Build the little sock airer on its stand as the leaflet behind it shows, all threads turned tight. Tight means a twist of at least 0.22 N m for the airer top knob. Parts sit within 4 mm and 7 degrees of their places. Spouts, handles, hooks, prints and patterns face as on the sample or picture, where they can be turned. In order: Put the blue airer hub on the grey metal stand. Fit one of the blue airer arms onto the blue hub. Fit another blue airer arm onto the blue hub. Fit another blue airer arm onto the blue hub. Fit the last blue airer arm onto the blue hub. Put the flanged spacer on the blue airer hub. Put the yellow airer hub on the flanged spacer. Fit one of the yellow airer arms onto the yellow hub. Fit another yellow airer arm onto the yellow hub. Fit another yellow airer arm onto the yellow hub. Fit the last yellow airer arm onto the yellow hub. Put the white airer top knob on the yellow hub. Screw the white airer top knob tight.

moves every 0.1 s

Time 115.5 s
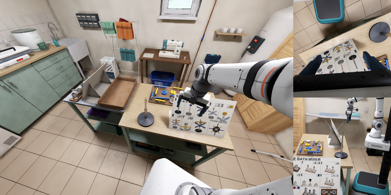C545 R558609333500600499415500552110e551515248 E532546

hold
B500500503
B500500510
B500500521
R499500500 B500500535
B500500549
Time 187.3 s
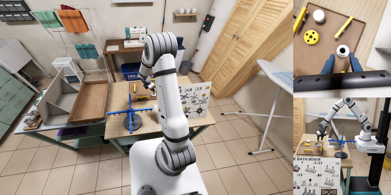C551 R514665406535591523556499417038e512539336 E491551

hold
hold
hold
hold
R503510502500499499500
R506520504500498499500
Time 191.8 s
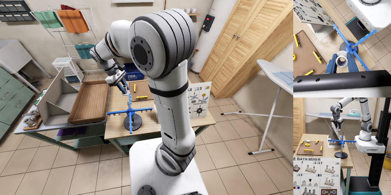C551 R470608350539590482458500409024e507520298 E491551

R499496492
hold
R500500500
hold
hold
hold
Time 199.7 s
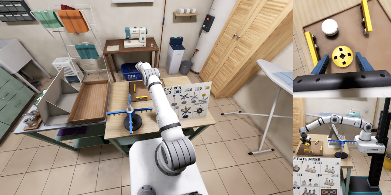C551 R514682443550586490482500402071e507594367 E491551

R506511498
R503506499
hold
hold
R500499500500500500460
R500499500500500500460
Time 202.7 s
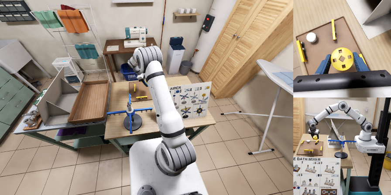C551 R502653414550586490480500402057e503555348 E491551

R478469453500510500500
R477470453500512500500
R477469453499513501500
R477469454499514501500
R477468454499515500500
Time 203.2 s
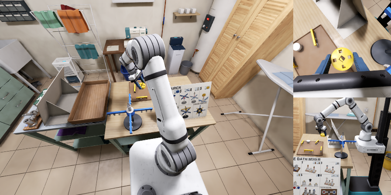C551 R491637390546587480459500409057e501540333 E491551

R477468454499515500500
R477468454499514500500
R477468454500514500500
R477468454500513500500
R478470454499512500500
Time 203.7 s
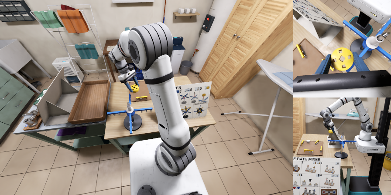C551 R480621366540587470439501421057e502529317 E491551

R481474458499511500500
R485479464499510500500
R490486473499507501500
R494492482499505501500
R497497491
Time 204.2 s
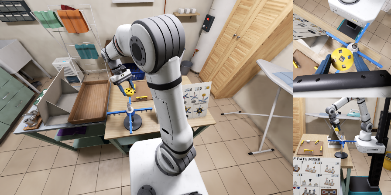C551 R474613352536587465429500429057e505523306 E491551

R499499497
hold
hold
R500501491
R499502482
R499501473
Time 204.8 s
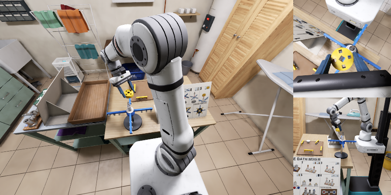C551 R474614348535586464429500429057e506522304 E491551

R500501471500499499500
R500502475
R500502482
R500504490
R500508495
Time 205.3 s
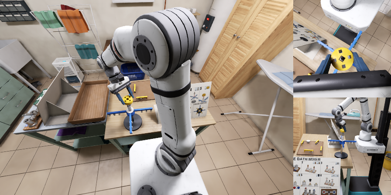C551 R474615337537586465430501429057e508519298 E491551

R499511498
R500512500
R500512500
R500512500
R500512500
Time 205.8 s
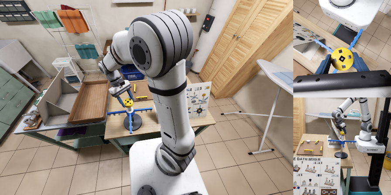C551 R474621336537586465430501429057e506520300 E491551

R500512500
R500511500
R500509500
R500506500
hold
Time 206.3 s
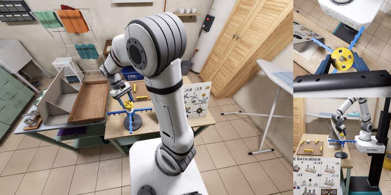C551 R473626337537586465430501429057e504521302 E491551

hold
R500502500
R500501500501500500510
hold
hold
hold
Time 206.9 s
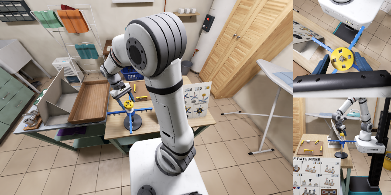C551 R474626336537586465430501429067e504521301 E491551

R500498500500500500513
R496490504
R493481509500499501500
R493476521501495502500
R497477533502491503500
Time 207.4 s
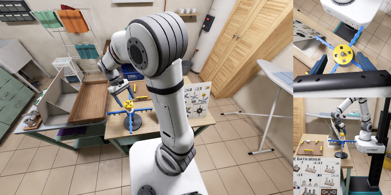C551 R471619341536587467432500427080e505521301 E491551

R504491544503488503500
R510507550503487504500
R513521551503487504500
R514528549504486505460
R514535544504485505460
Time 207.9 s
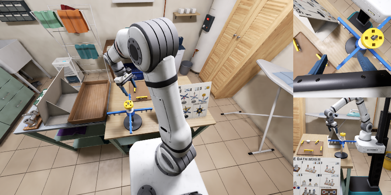C551 R476623365536591479450500413079e503526311 E491551

R514538541503484505460
R514541538502483505460
R513543536503482505464
R513544533503481506500
R513545530502481506500
